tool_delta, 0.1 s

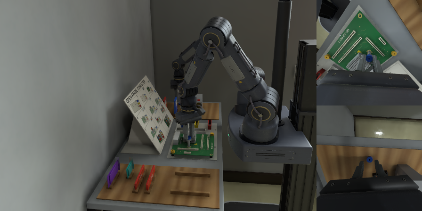R 106 633 1823, 0 100 0, 100 0 -5, 33. L 108 609 1223, 0 100 0, -87 0 -49, 20. Base. Camera 679, -2 35 94, 100 5 0

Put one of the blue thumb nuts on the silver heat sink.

R500500500 L503501500500500556494 B500500500
